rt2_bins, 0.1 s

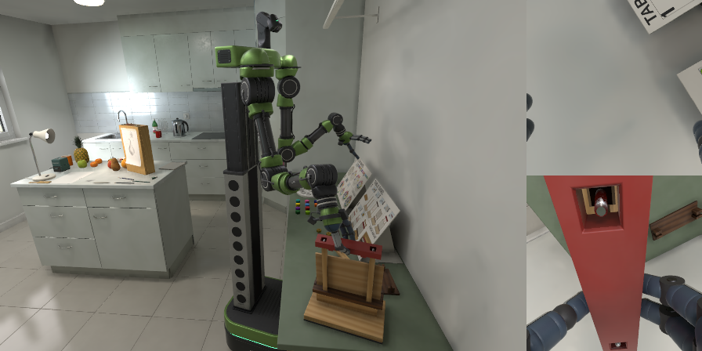R 517 -567 1114, 42 22 -88, 2 97 25, 32, tips 0 -25 145, 12 25 146, -12 25 146. L 493 333 1214, 85 -16 -51, -38 48 -79, 126, tips 0 75 145, 12 -74 147, -12 -74 147. Base. Camera 583 -1400 1618, -36 88 -32, 93 37 -3

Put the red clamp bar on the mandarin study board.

0 128 128 126 128 128 128 220 128 128 128 128 128 128 128 128 128 128 128 128 128 128 128 0 128 128 128 128 128 128 128 128 128 128 128 128
